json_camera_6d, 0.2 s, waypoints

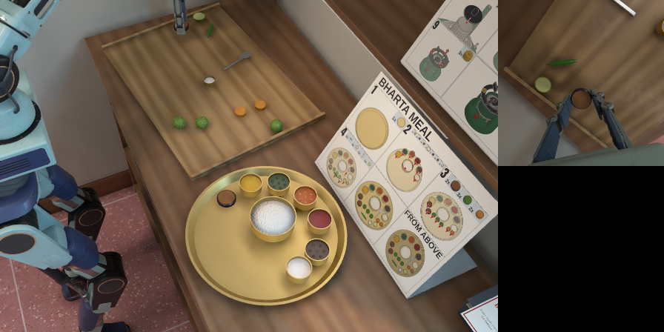R -208 -445 1729, -1 60 80, -1 80 -60, 45. Base. Camera 1151, -1 -62 -79
{"arm": {"position": [-0.208, -0.445, 1.729], "rotation": [1.000, 0.015, -0.003, -0.014, 0.797, -0.604], "gripper": 0.045}, "base": [0.000, 0.000, 0.000]}

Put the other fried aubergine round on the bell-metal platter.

{"arm": {"position": [-0.201, -0.409, 1.692], "rotation": [1.000, 0.013, 0.001, -0.010, 0.795, -0.606], "gripper": 0.044}, "base": [0.000, 0.000, 0.000]}
